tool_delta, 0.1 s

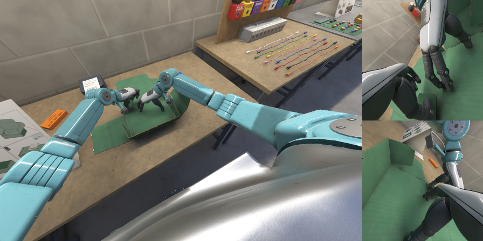R -157 507 412, -3 100 1, -100 -3 0, 96, tips 16 -11 122, 22 106 124, 4 108 125. L -257 501 456, 0 98 20, -36 19 -91, 29, tips 17 -16 107, 16 -78 107, 6 -44 74. Base. Head -28 56. Camera 522, 0 83 56, 100 0 0

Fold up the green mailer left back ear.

R503496513503501499492t498504501i500501500m502487502 L500499502500500500501t499501500i500499500m500500500 B500500500
